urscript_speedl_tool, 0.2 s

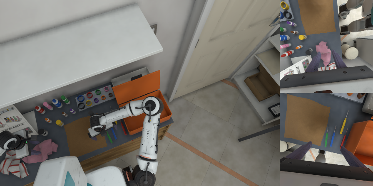R -220 1154 236, 1 100 0, 88 0 48, 128. L -581 1063 135, 0 100 0, 37 0 -93, 50. Base. Camera 1281, 0 91 40, 100 1 0

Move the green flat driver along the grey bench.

speedl(in_tool([0.000, 0.000, 0.013, 0.00, 0.00, -0.02]), a=5) # right
rq_move(0) # right
speedl(in_tool([0.000, 0.000, 0.000, 0.00, 0.00, 0.00]), a=5) # left
rq_move(156) # left
set_base([0.000, 0.000, 0.00])
